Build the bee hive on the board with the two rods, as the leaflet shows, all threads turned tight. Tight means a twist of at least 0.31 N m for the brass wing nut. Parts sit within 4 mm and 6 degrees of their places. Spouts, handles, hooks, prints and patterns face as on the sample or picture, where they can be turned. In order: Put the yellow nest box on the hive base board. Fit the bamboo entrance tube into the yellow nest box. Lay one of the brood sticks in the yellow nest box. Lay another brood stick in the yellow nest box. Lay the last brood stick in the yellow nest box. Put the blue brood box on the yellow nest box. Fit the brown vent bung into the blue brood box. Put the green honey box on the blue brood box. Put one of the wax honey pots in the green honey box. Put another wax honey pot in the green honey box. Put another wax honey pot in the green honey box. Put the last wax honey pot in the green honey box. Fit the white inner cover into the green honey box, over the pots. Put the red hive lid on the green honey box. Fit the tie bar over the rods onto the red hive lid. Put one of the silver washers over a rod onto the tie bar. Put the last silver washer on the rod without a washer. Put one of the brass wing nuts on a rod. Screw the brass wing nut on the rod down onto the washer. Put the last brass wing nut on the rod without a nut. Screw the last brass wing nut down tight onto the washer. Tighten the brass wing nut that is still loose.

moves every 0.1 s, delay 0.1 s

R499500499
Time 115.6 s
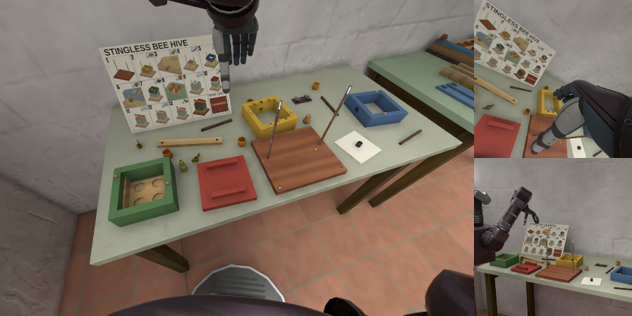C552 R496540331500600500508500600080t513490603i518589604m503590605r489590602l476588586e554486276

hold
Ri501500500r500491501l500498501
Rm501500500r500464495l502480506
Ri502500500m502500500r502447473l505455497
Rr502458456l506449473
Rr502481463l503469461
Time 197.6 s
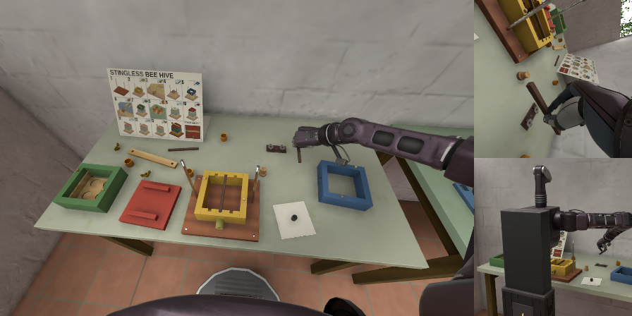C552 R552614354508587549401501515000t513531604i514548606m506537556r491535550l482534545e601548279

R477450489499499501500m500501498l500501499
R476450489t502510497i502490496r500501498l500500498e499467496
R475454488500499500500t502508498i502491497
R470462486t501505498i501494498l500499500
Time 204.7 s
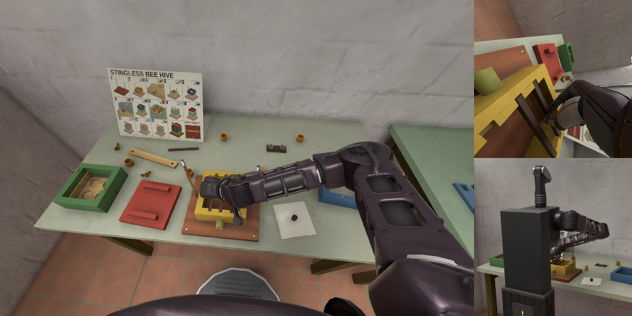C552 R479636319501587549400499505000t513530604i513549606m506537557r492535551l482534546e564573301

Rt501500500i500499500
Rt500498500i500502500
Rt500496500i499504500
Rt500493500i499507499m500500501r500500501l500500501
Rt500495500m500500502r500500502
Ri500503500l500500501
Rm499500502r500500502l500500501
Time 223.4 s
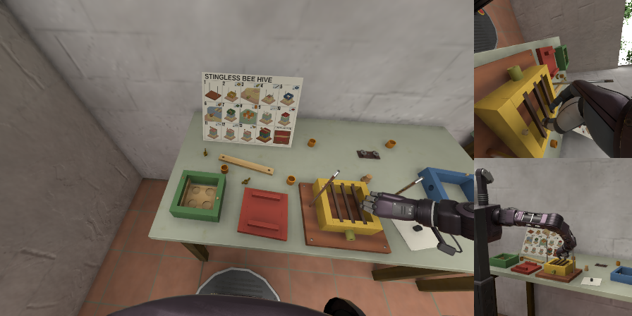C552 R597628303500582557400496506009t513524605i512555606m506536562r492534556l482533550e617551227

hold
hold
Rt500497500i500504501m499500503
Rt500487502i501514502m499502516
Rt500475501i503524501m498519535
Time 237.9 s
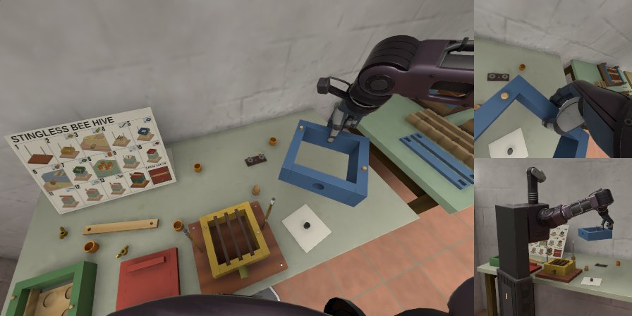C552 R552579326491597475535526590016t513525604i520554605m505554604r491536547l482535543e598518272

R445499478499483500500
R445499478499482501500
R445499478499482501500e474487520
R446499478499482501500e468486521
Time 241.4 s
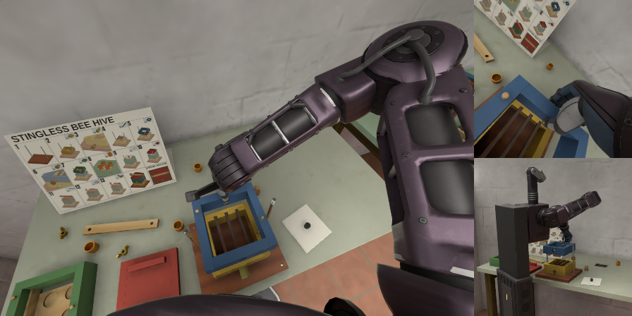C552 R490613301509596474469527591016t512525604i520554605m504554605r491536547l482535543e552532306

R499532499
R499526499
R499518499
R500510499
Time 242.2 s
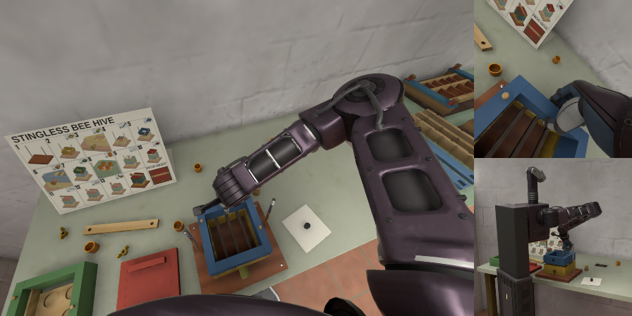C552 R491626301509596475469527591016t512525604i520554605m504554605r491536547l482535543e551544308

R499500500500499500500
R499501500500497500500e503507499
R499503499e507510500
R500504499e506512501
R500504499
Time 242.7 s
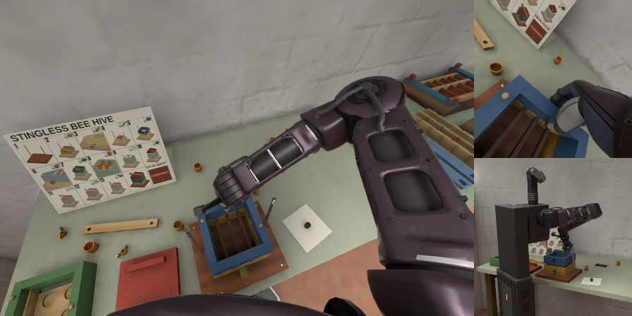C552 R491627301510596475467527590016t512525604i520554605m504554605r491536547l482535543e552547308

R500505498
R499502499
R499501499
hold
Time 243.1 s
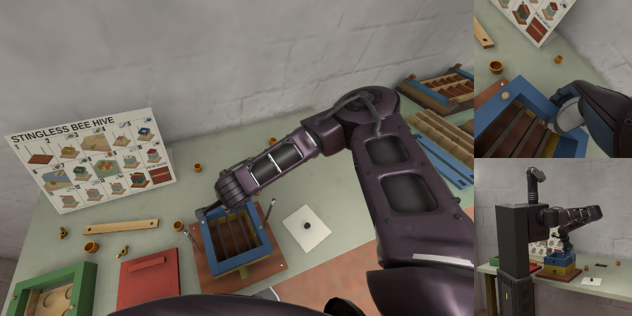C552 R491628301510596475467527590016t512525604i520554605m504554605r491536547l482535543e553549308

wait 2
Rt501512496i499494498m500495498
Rt499500500i500499500m500499500
Rt500498500i500502500m500502500
Rt500496500i500504500m500504500
Rt500492500i500508500m500508500r500500501l500500501
Ri500508500r500498505l501498504
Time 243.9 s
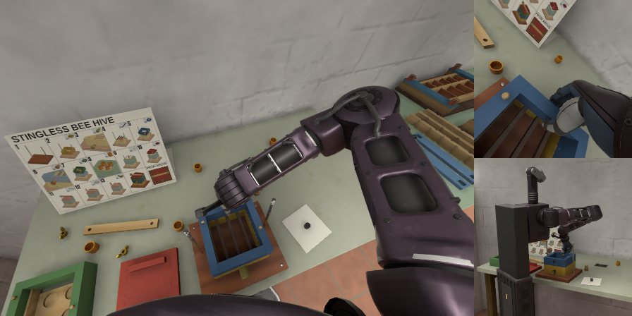C552 R491628301510596475467527590023t512522604i520557605m504557605r491536547l482535543e553548308

Rt501496500i500503500m501504500r500499503l500499503
Rr500498505l500498504
R499495499i500499500r500499504l500499503
R499486499r500499504
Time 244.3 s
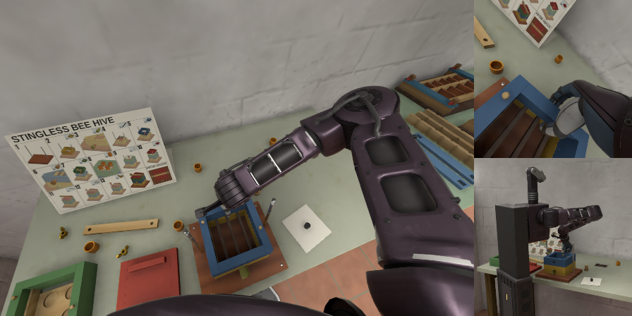C552 R491628301510596475467527590033t513516604i520562605m505563605r492534552l481533547e553549308

R500476499
R499469500l501500501
R499474499
R499486499
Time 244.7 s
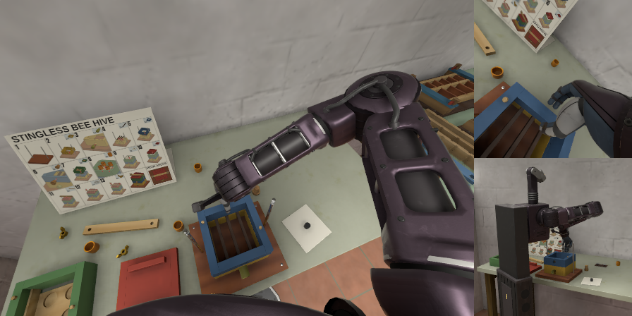C552 R491617301510596475467527590034t513516604i520562605m505563605r492534555l482533549e554540307

Rl500500501
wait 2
Rt500499500i500502500m500499500
Rt500494501i499508502m499493497
Rt499484501i496518501m499481483
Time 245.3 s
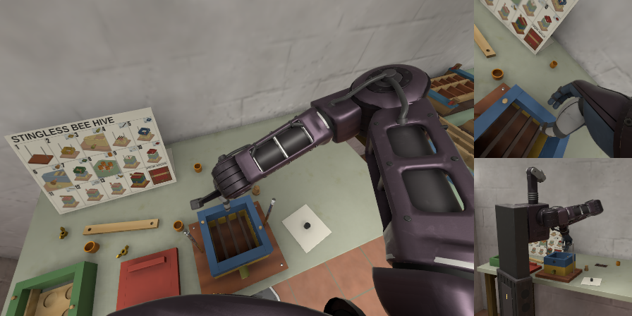C552 R491616301510596475467527590034t513516604i520562605m505563605r492534555l482533550e555540307

Rt500478499i496522499m500476467
Rt500480498i495518497m500483463
Ri496509498m501494477
Ri497503499
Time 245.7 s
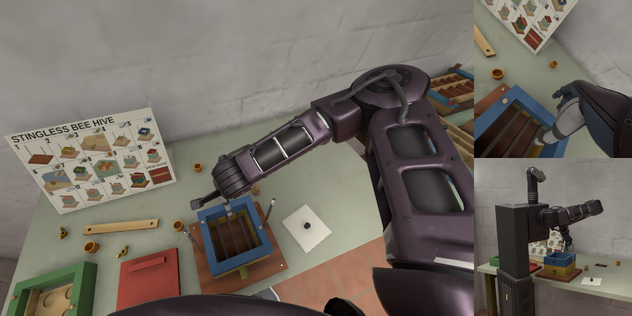C552 R491616301510596475467527590057t512493604i515588605m505537568r492534555l482533550e555540307

Rm500500497
hold
R499492500t500511501i500489501
R499478500e502480497
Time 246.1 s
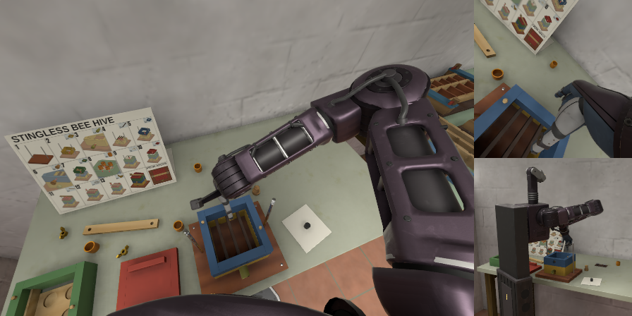C552 R491615301510596475467527590056t513492604i513586605m505537563r492534555l482533550e555539307

R499475499t500514501i500487501e502478496
R499486499t500512500i500487500e500487497
Rt500502500i500497500e500497499
Rt501510500i501490500m500500498r500500499l500500499
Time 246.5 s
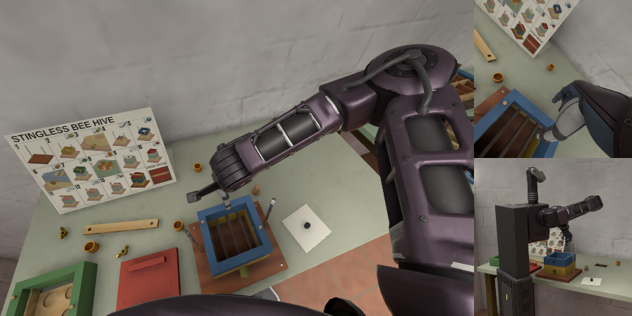C552 R491609301510596475467527590034t513507605i513570605m505537563r492534555l482533550e555533306

Rt500503500i500497500m501500500r500500501l501500500
Rt500502500r500500501
Rt500499500i500499500m500500501 B500499501
R499499499t501509499i501490499m500500499r500500498l500500499 B503495508
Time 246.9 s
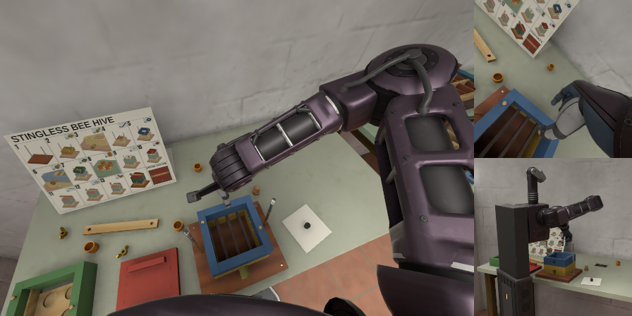C552 R491609301510596475467527590029t513510605i513567605m506537562r492534556l483533550e555533306

Rt500502500i500501500m499500500r500500499l499500500 B508487522
Ri499503500 B515478539
Rr500500501l500500501 B520470553
R503501502 B525464563
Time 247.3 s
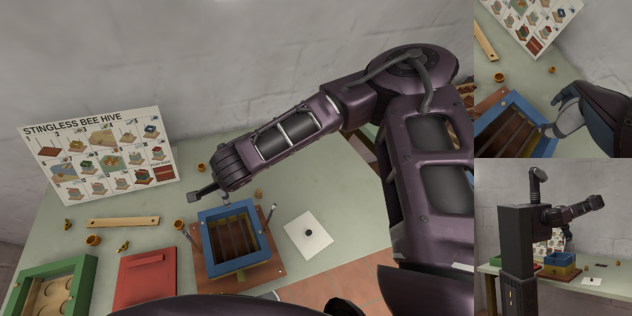C552 R491609301510596475467527590026t513512605i512566605m505537562r492534555l482533550e556533306

B527460569
B528459572
B527460570
B525464563
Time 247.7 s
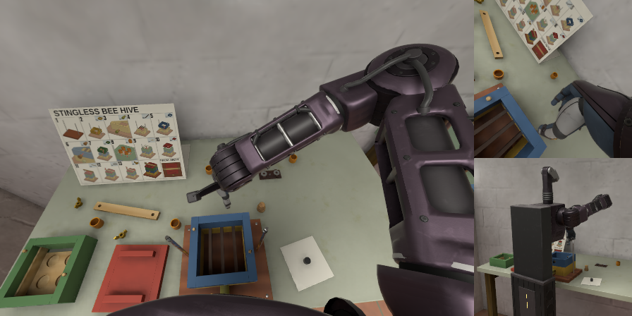C552 R491609301510596475467527590027t513512605i512567605m505537562r492534556l482533550e555533303

B521470553
B516477540
B509486524
R497499497501500500500
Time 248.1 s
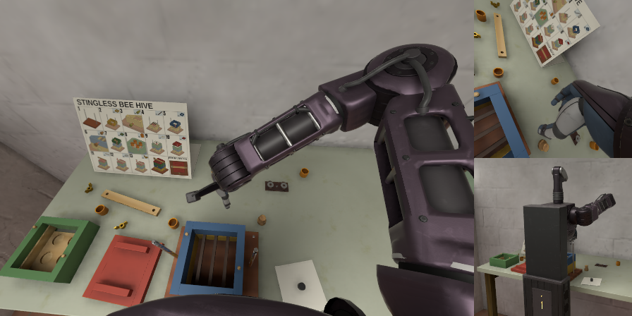C553 R490609301510596475467527590027t513512605i512567605m505537562r492534556l482533550e554533305

hold
hold
hold
hold
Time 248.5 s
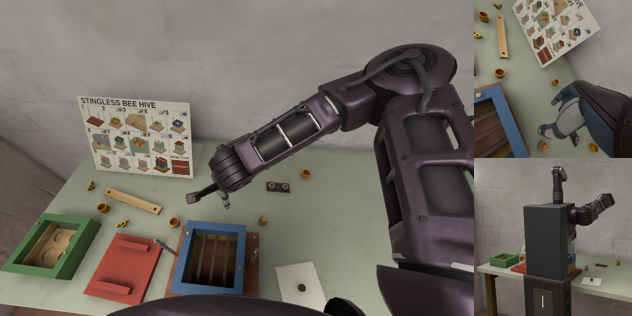C552 R491609301510597476467526591027t513512605i512567605m505537562r492534556l482533550e556533306

hold
hold
hold
R504505500500493503500
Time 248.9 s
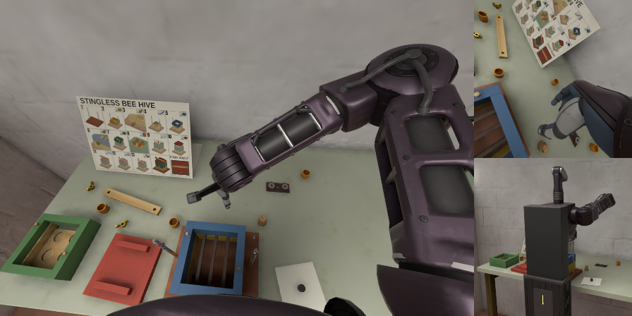C552 R491609301509596475467526591027t513512605i512567605m505537562r492534556l482533550e555533306

R509511501500485507500
R512514501499482509500
R512514501498482509500
R511514502498482509500
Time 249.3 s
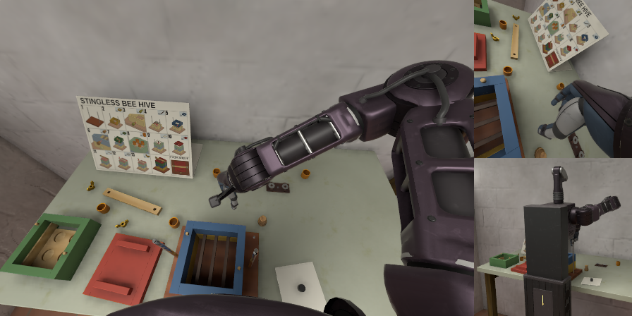C552 R495614302504597476444523580027t513512605i512567605m505537562r492534556l482533550e568539303

R511514502498482509500e526506489
R510514502497482508500e520501491
R510513502496482507500e514499493
R511514502495482507500e509499495
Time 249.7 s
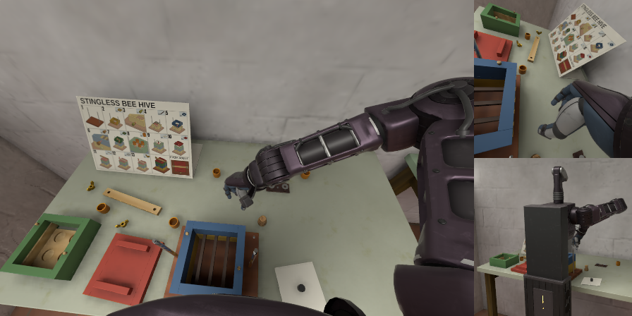C552 R500620303500596472423518561027t513512605i512567605m505537562r492534556l482533550e576540299

R511514502495482507500e508503496
R510513503495483507500e511515495
R510513504495483507500e516531492
R510514503494482507500e516540490
